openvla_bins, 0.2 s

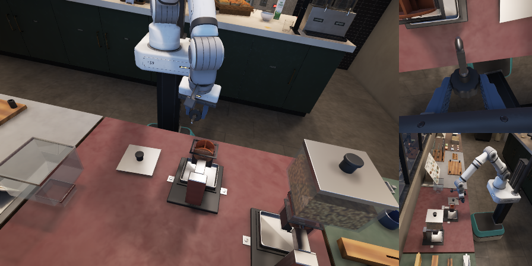R -11 -66 650, -12 51 85, -96 -27 3, 41. Camera 577, 12 -74 -66

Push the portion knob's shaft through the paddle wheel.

138 130 139 155 133 130 82
